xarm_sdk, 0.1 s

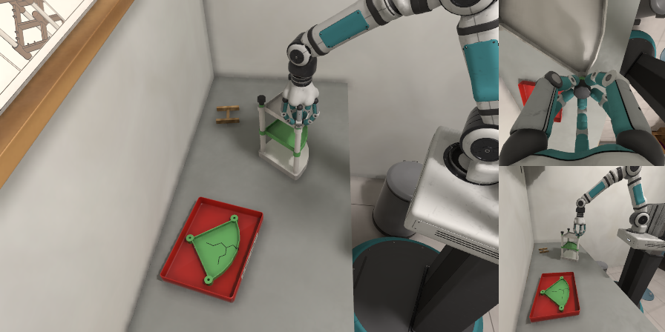R 549 -29 294, 0 0 -100, -84 54 0, 27, tips 0 -21 148, 21 -7 146, 13 18 147, -12 18 147, -20 -6 147. Base. Camera 233 787 1110, 34 -54 -77, -88 -48 -5
arm.set_servo_cartesian([549.3, -29.4, 294.5, 179.9, -0.3, -122.8])
arm.set_gripper_position(145)
arm.move_thumb(0.0, -20.6, 147.5)
arm.move_index(21.1, -7.2, 146.2)
arm.move_middle(13.2, 18.0, 146.5)
arm.move_ring(-12.3, 17.8, 147.3)
arm.move_little(-20.4, -6.3, 146.9)
base.move(0.0, 0.0, 0.0)

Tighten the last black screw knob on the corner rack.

arm.set_servo_cartesian([549.0, -29.5, 293.8, 179.9, -0.3, -146.5])
arm.set_gripper_position(61)
arm.move_thumb(0.0, -18.8, 146.9)
arm.move_index(19.1, -5.7, 146.3)
arm.move_middle(11.5, 15.9, 146.4)
arm.move_ring(-10.7, 15.1, 146.9)
arm.move_little(-16.7, -5.0, 146.7)
base.move(-0.1, 0.1, 0.0)
